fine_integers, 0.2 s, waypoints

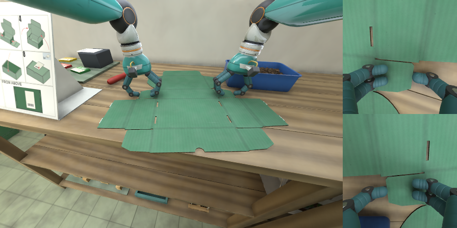R 602 -184 2, -2 12 -99, -8 99 12, 41, tips 0 -30 128, 12 28 130, -12 28 130. L 573 133 1, 0 -11 -99, -10 99 -11, 40, tips 0 30 128, 12 -28 131, -12 -28 131. Base. Head 4 40. Camera 191 6 239, 76 5 -65, 7 -100 0
60234,-18377,162,1285,-31221,-1922,4058,0,-2956,12836,1152,2812,13026,-1152,2813,13026,57326,13306,115,1613,-31321,1716,4037,0,2957,12835,1152,-2790,13104,-1151,-2790,13104,0,0,0,716,7046

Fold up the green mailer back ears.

60032,-17718,730,1296,-31170,-2076,4044,0,-2963,13011,1152,2841,13036,-1151,2842,13036,57258,12713,581,1534,-31260,1848,3996,0,2937,13091,1152,-2780,13114,-1152,-2780,13114,-12,25,0,708,7029
